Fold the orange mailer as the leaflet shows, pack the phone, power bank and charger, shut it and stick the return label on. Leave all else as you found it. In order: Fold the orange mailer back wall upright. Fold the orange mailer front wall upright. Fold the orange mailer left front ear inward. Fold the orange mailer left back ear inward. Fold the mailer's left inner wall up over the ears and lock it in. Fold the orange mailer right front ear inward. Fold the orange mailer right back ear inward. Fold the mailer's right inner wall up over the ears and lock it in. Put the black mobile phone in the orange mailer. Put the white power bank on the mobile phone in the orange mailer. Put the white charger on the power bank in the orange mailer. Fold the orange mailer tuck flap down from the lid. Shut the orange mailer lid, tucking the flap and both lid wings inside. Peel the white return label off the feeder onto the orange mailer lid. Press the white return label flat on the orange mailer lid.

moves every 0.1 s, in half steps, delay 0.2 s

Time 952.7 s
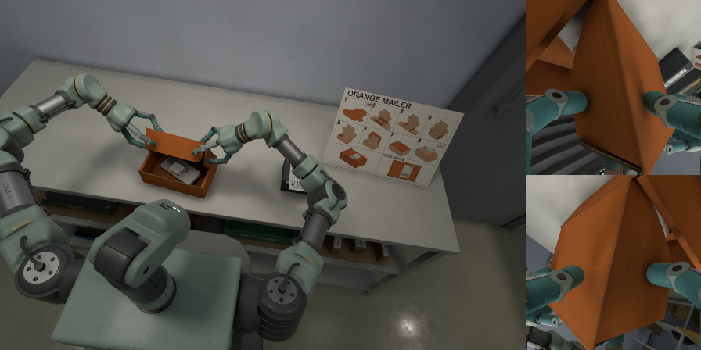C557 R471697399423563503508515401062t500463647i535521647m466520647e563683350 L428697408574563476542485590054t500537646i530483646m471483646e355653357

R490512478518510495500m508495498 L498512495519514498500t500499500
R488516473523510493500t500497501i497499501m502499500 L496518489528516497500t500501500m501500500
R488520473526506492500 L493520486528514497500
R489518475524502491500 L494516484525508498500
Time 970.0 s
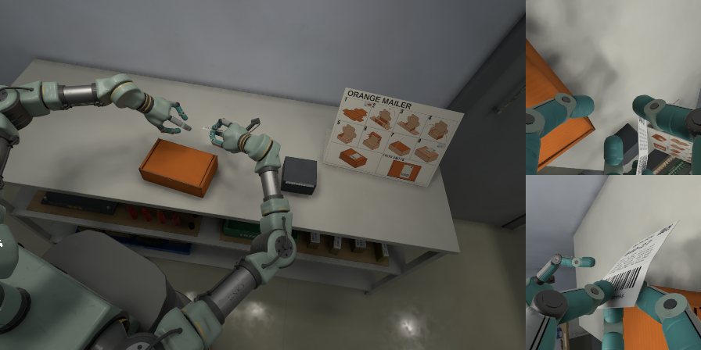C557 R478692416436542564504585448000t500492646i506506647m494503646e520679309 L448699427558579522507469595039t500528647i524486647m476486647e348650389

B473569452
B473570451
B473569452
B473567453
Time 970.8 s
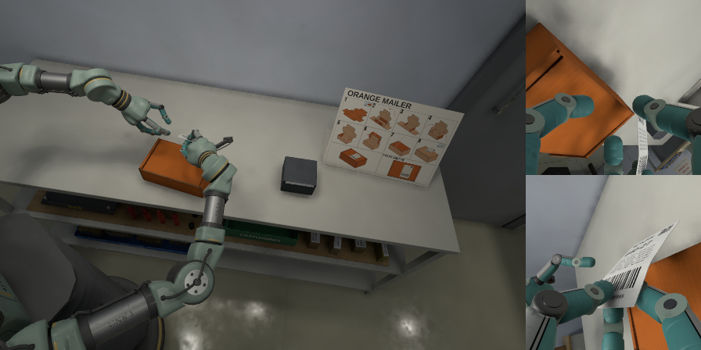C557 R458693405455543578491585448000t500492646i506506647m494503646e471679290 L433700423561579506531469590039t500528647i524486647m476486647e326650411

B483541471
B487532477
B490524483
B494515489
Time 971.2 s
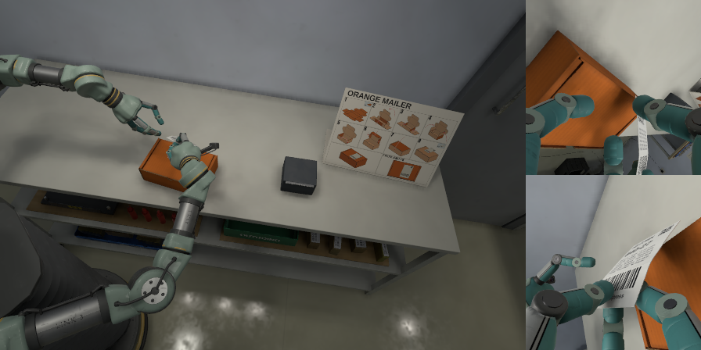C557 R450693402463543582486585449000t500492646i506506647m494503646e452679286 L426700422562579499540469586039t500528647i524486647m476486647e320650421

hold
hold
hold
hold
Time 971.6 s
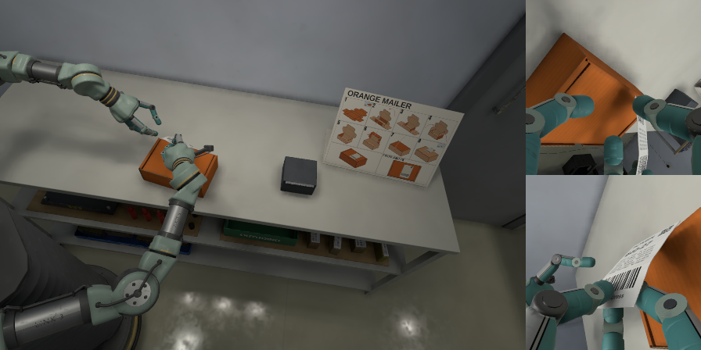C557 R447693401466543584484585450000t500492646i506506647m494503646e445679285 L425700422562579497543469585039t500528647i524486647m476486647e318650424

hold
hold
hold
hold
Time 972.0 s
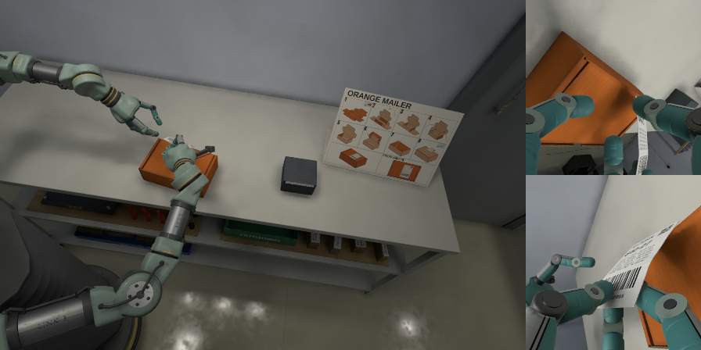C557 R448693400465543584484585450000t500492646i506506647m494503646e445679285 L425700422562579498543469585039t500528647i524486647m476486647e318650424

hold
hold
hold
R497498497
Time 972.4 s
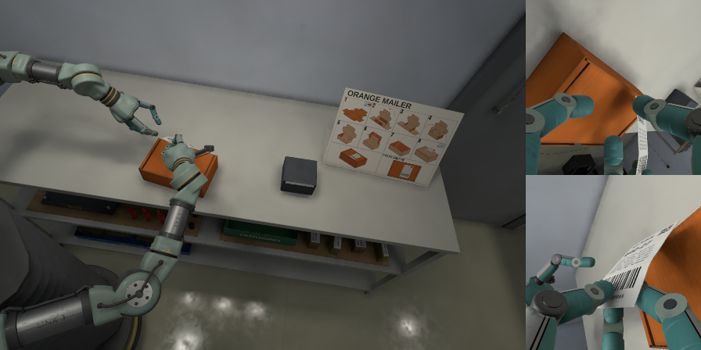C557 R448693400465543584484585450000t500492646i506506647m494503646e445679285 L425700422562579498543469585039t500528647i524486647m476486647e318650424

R496502494498494495500
R497510492496488489500
R494518489495478482500
R492526488494472480500
R492530488496476485500
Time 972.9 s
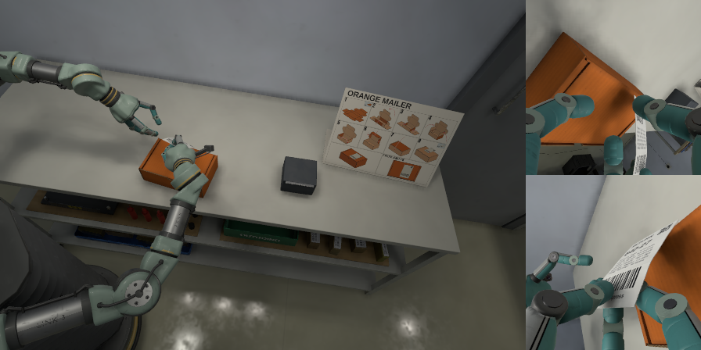C557 R447694400464544582487585449000t500492646i506506647m494503646e445678285 L425700422562579498543469585039t500528647i524486647m476486647e318650424

R494532489498486490500 L502498496
R493534481 L512500492
R493532477 L530502483
R493530472 L560508470500498500500
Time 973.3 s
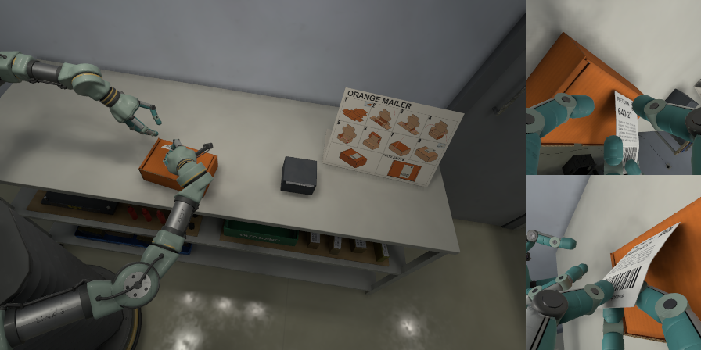C557 R446699398458550576503584446000t500492646i506506647m494503646e444677288 L425700422562579498543469585039t500528647i524486647m476486647e318650424

R492530474 L585516460
R493530477 L593524457
R494528480 L586528461
R494524484 L574530468
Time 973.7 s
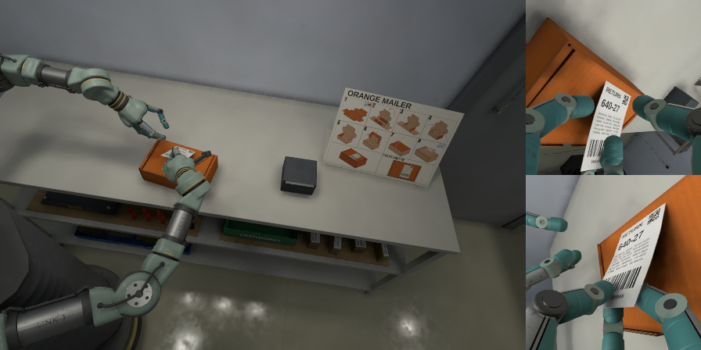C557 R445705395458551575504584446000t500492646i506506647m494503646e445681284 L434701418562579498542469585039t500528647i524486647m476486647e327651422

R492520488 L565532473
L551532480
L538528484
R497498497 L522526490
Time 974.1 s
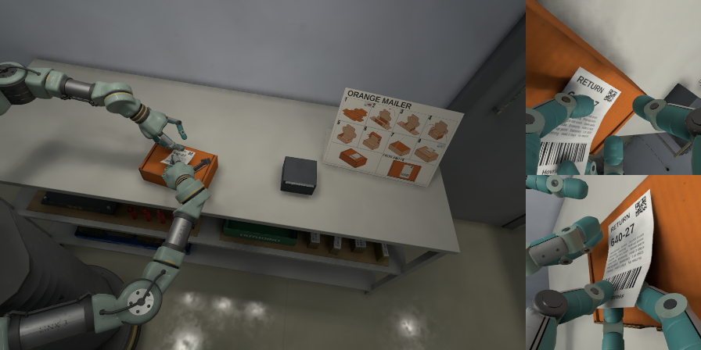C557 R445710392458550575504584446000t500492646i506506647m494503646e445685281 L448707412561579498542470585039t500528647i524486647m476486647e341655415

L510520493
L502512496
hold
Li504498501
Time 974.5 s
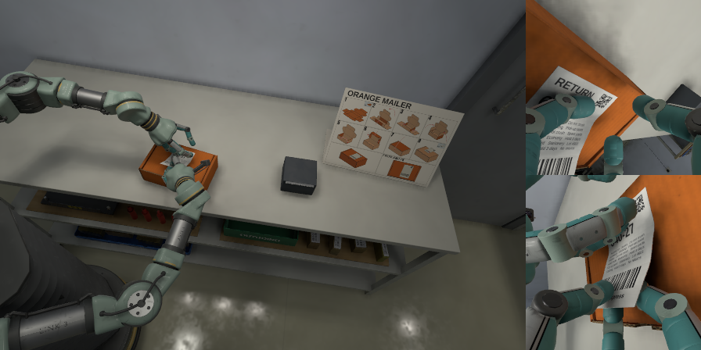C557 R444711391458550575504584446000t500492646i506506647m494503646e445685280 L454712411562579498542469585038t500528647i522487646m476486647e347658412

Li505498502
Li506497502
Rt500504498i494495496m504497497 Li507497502
R498496499t500501499i498498499m502499499 Li508496502
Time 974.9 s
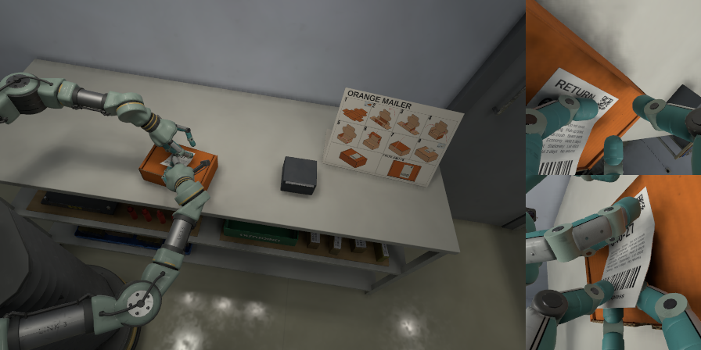C557 R444711391458550575504584446000t500492646i506506647m494503646e445685280 L454712410562579498542469585036t500528647i520488645m476486647e347658411

Rt500499500i501500500m499500500
Rt500498500i502501500m498501500 Li509495503
R498496499t500497500i503501500m497502500 Li509495503
Li510495503
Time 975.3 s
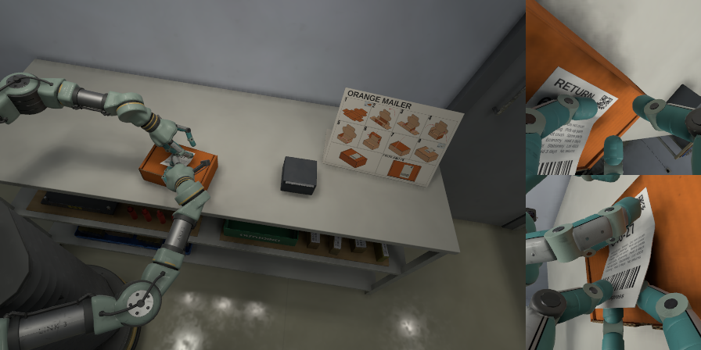C557 R444711391458550575504584446002t500490646i507507648m494503646e445685281 L454712410562579498542469585037t500528647i521488645m476486647e347658411

Rt500499500m497501500
Li511494504
Rt500499500i502501500m495502501
R497494497 Li511494504
Rm495501501 Li512494503
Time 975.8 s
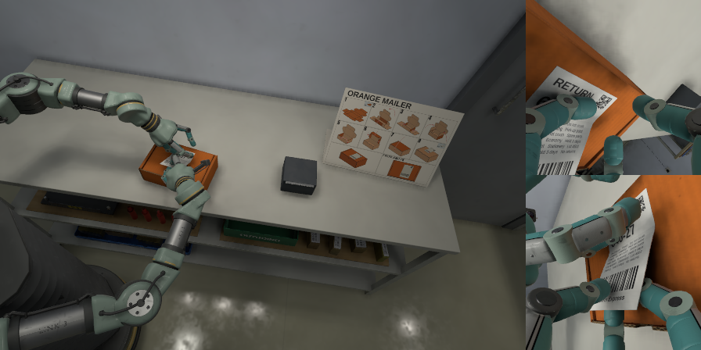C557 R445711392458550575504584446006t500488646i509508648m492505645e445685281 L454712410562579498542469585038t500528647i522487646m476486647e347658411

Rm494501501
Rt500498500i503501499m492501501
R495494487i502500499m492502501 Li512493503
R491490476t500496500i504500499m492502501 Li513493503
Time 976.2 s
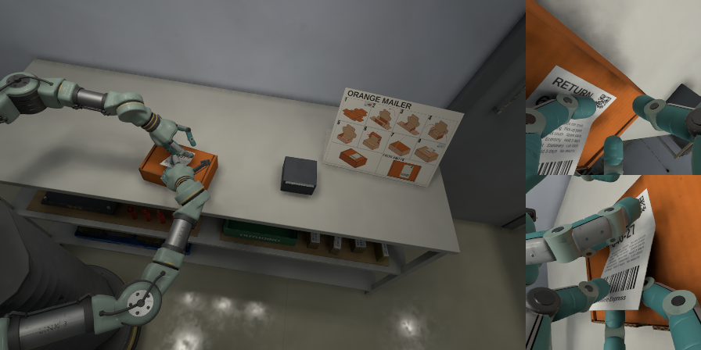C557 R445711392458550575504584446010t500487646i511509648m491507645e445685281 L454712410562579498542469585038t500528647i522487646m476486647e347658411

R491490463m499501500
R494486455t500495500i504501500m498502500
R514480449t500494500i505502500m498502500 Li513492503
R539470448i504502500m497502500 L495508497i514492503
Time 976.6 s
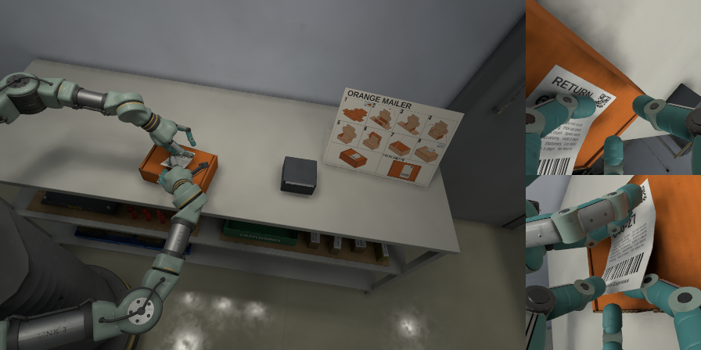C557 R443710387458550575504584446019t500483646i515509647m484509646e446685277 L454712410562578498542469585038t500528647i523487646m476486647e347658411

R569460441t500490500i509505500m492505500 L490508484
R587452435t500496500i504502500m496503500 L486508469
R595448432t500490500i509505500m491506500 L479506451
R587450435t500496500i504502500m496502500 L477506439i513489504
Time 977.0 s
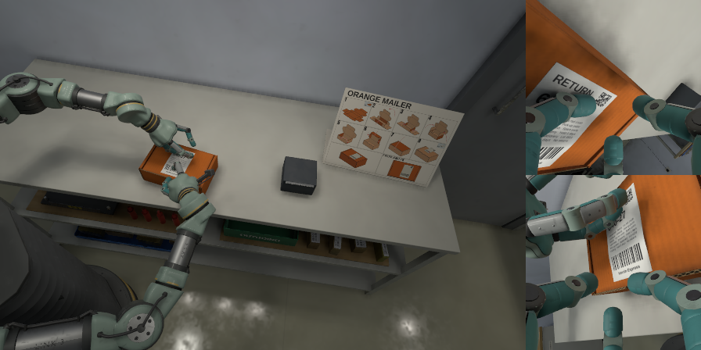C557 R451705378458550575504584446034t500474646i521512647m479512646e449683269 L454712409562578498542469585038t500528647i524489646m476486647e347658411

R567460450t500490500i509506500m491505500 L475506431i512488504
R545474465i507504500 L475506431i511488503
R521486483 L468508437i510487503
L463506450
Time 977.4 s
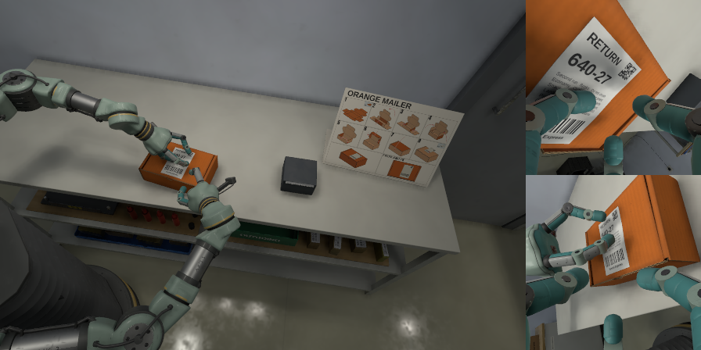C557 R466697367458550576504584446052t500465646i529517647m471517646e452676264 L451712400562578499542468585040t500528647i527489647m476486647e345657412

R498496499 L459506479i508488502e481496513
L460506510i508488502
L476506542
L494506557i510493502
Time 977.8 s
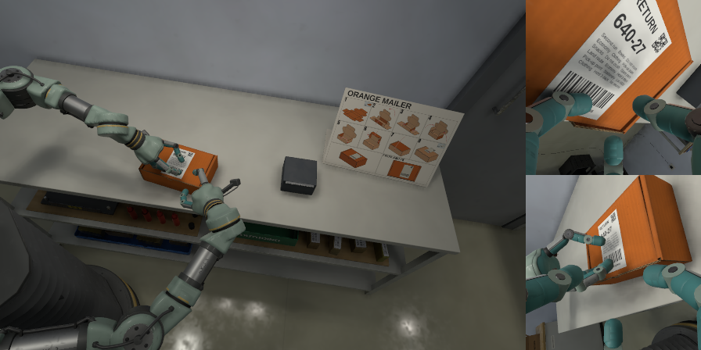C557 R468696366458550575504584446059t500462646i533519647m468519646e452674264 L446712392562578498542469585041t500528647i525484647m476486647e343655414

R497498501 L508506568i510494502
L514508570i512499502
L516508571i512501502
L517508567i513503502
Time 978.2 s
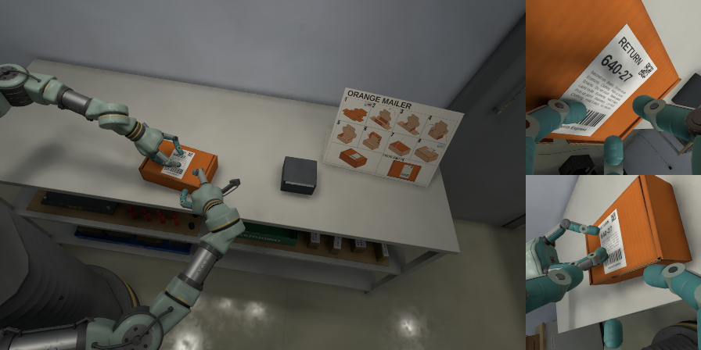C557 R468696366458550575504584446059t500462646i533519647m467519646e452674264 L446712401562579498542469585042t500528647i522476647m476486647e340655416

L526508554i513504503
L538508537i513504503
L551508513i513503503
L555508495i512502503
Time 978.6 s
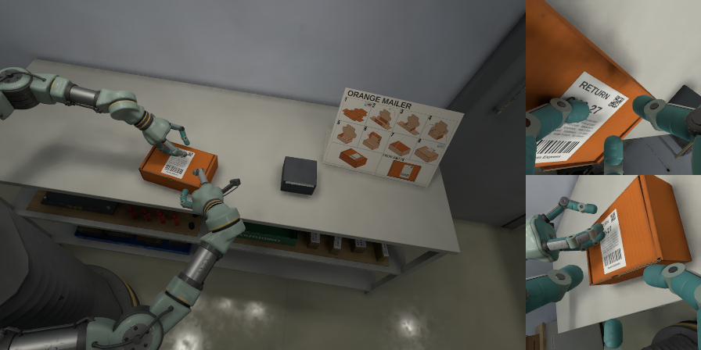C557 R468696366458550575504584446059t500462646i533519647m467519646e452674264 L450712412561579497542470586040t500528647i522481646m476486647e342657414

L544510472i512501503
L524510454
L501510441
L487508432i507492503
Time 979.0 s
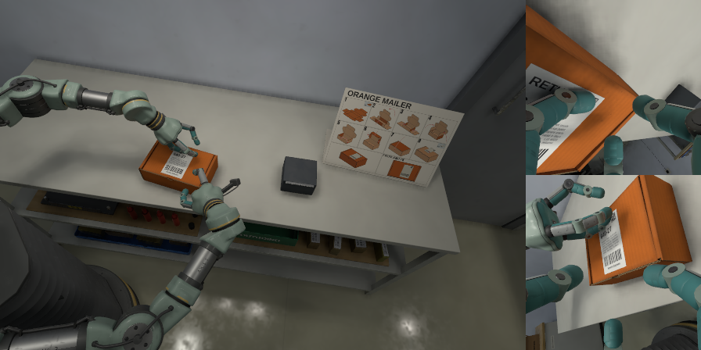C557 R468696366458550575504584446059t500462646i533519647m467519646e452674265 L458712411561579498542469585040t500528647i527491646m476486647e351658408

L479506431i506489503
L477504430i506488503
L475502429i506488503
L475498434i507491503
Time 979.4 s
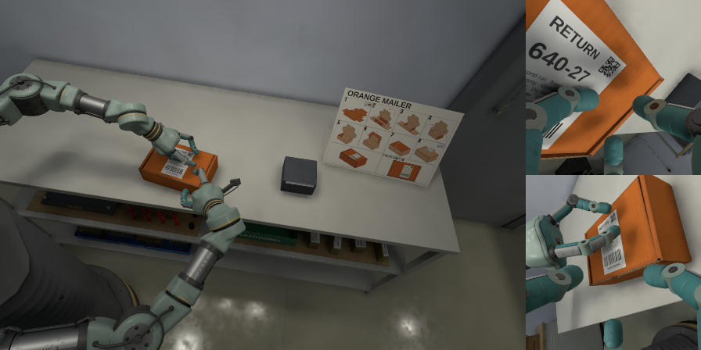C557 R468696366458550575504584446059t500462646i533519647m467519646e452674264 L457712400562579499542469585039t500528647i527492646m476486647e351657408

L479478451i507490502
L478454472t500503500i508489502m497498500
L455438492i505491501e472452518
L425432505t500504500i498500499m497498500e445448534
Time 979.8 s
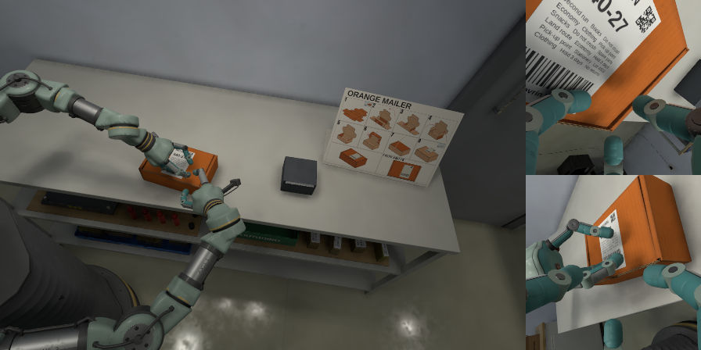C557 R469696366458550575503584446059t500462646i533519647m467519646e452674264 L454711390561579498542469585044t500528647i531483649m476486647e350654409

L391432512t500504500i497504498m496498500e414450548
L372428516t500504500
L365428517500500500500t500505500i501501499m495497500
L372432516t500503500i501500499m497498500
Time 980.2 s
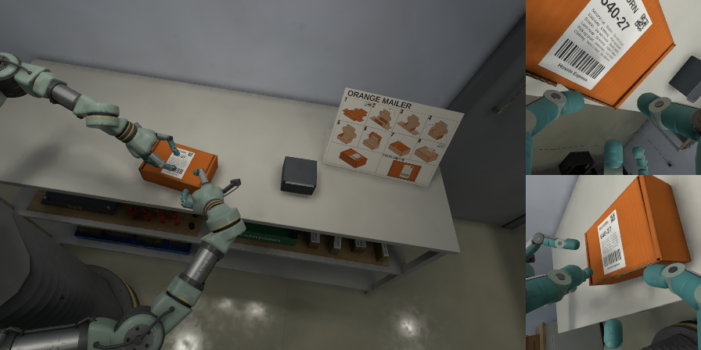C557 R469696366458550575504584446059t500462646i533519647m467519646e452674264 L441699390562579498542469585052t500533647i531481648m472484647e341646414

L397448512t500503500i502499500m497498500
L429462507i502499500
L463480503
L485490500
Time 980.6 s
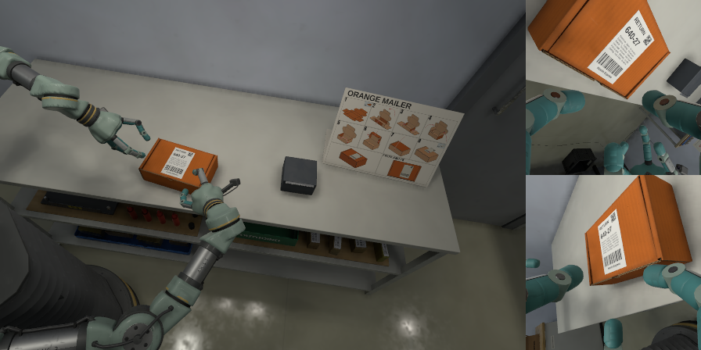C557 R468696366458550575504584446059t500462646i533519647m467519646e452674264 L421688393562578499541469585058t500537647i532482647m468481647e321639422

hold
hold
L498498499
hold
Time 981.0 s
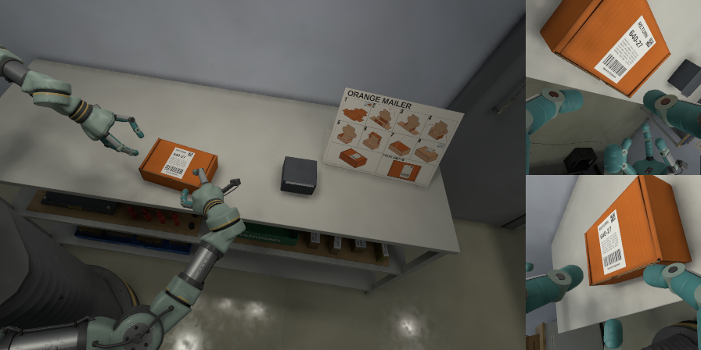C557 R468696366458550575504584446059t500462646i533519647m467519646e452674264 L418687393562579498542469585060t500538647i533481647m467481647e317638423

hold
hold
R496498500 L497498501
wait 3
R496496498
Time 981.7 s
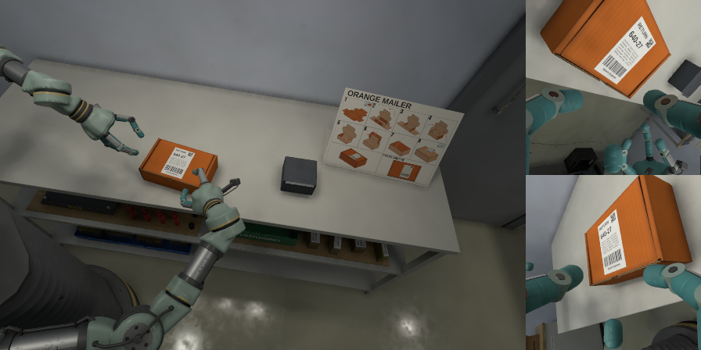C557 R468696366458550575504584446059t500462646i533519647m467519646e452674264 L418687394562579498542469585060t500538647i533481647m467481647e317638423

hold
hold
hold
hold
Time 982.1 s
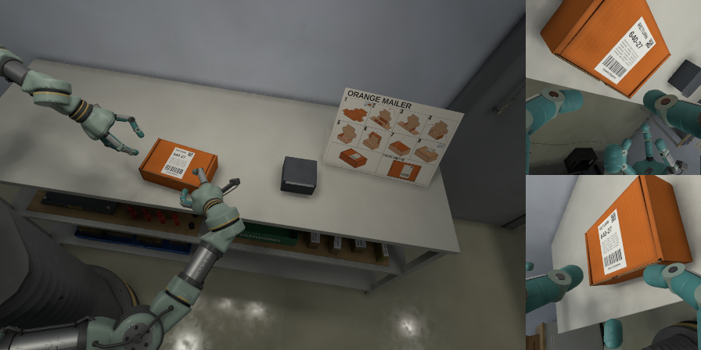C557 R468696366458550575504584446059t500462646i533519647m467519646e452674264 L418687394562579498542469585060t500538647i533481647m467481647e317638423

hold
hold
hold
hold
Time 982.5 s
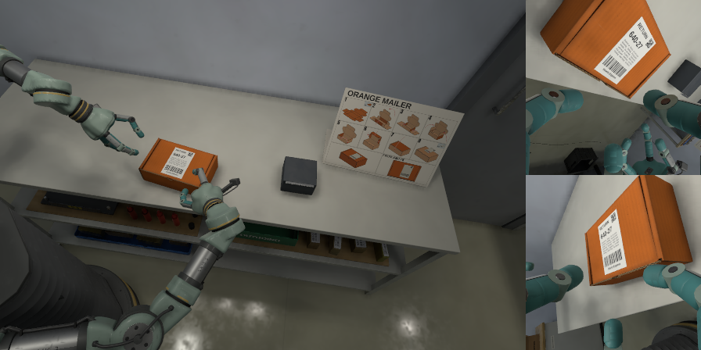C557 R468696366458550575504584446059t500462646i533519647m467519646e452674264 L418687394562579498542469585060t500538647i533481647m467481647e317638423

done
